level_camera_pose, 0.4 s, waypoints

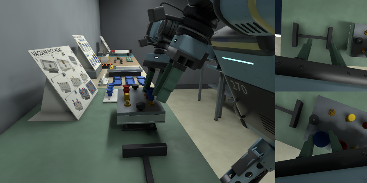R 44 168 599, -32 91 -25, -62 0 79, 38. L 52 113 390, -42 91 2, 3 -1 100, 46. Base. Camera 309, 0 28 96, 100 0 0
R511542400468591475438500579038 L513528347458591502503499600046 B500500500

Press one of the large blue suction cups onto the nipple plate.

R511546400468591475438500579027
